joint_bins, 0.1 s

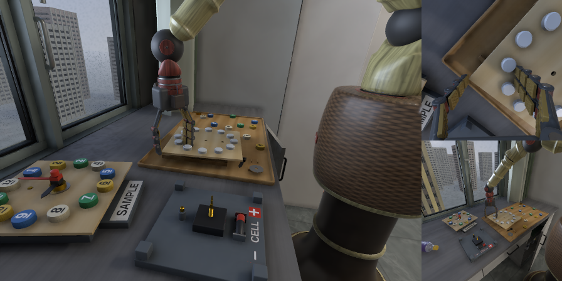R joints -29 43 28 68 -2 42 -122, 622 322 60, -3 -4 -100, -46 -89 5, 91. Torso joints 263. Base. Camera 300 835 334, 34 -86 -39, -92 -38 5

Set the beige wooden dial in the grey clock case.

129 128 126 126 128 131 139 158 128 128 128 128
